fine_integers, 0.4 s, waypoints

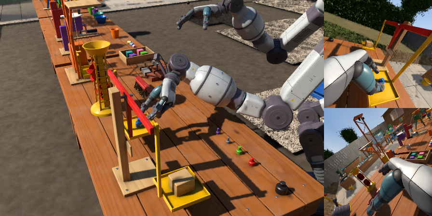R 757 42 326, 20 88 -42, 97 -23 -2, 119, tips 21 -14 152, 30 130 154, 6 130 155. L 784 567 123, 57 55 -61, 70 -72 0, 23, tips 22 -26 154, 23 -86 155, 9 -54 82. Camera 374 1413 694, 33 -80 -50, -93 -36 -3
75651,4157,32632,-17263,-13551,-10824,11900,2126,-1354,15192,2996,12955,15362,573,13023,15453,78394,56720,12261,-23627,-9631,-11679,2322,2190,-2643,15362,2252,-8596,15495,881,-5414,8233

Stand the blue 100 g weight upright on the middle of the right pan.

75608,4161,32651,-17260,-13549,-10828,11900,2124,-1353,15192,2996,12954,15362,572,13023,15453,73506,52712,19261,-23625,-9647,-11657,3372,2087,-2063,15360,2152,-9496,15495,881,-5407,9224
